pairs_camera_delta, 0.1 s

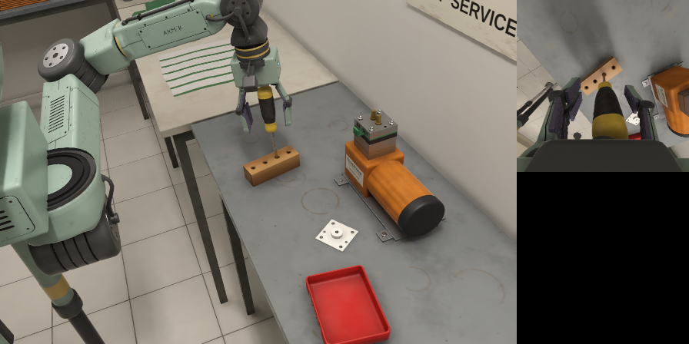R 19 -109 948, 19 75 63, 97 -5 -23, 72. Base. Camera 665, -11 -76 -64

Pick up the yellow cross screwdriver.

position x=+3 y=+3 z=+2 rotation rx=-0.1 ry=-0.7 rz=+0.9 | base forward=+0 left=+0 turn_left=+0.0
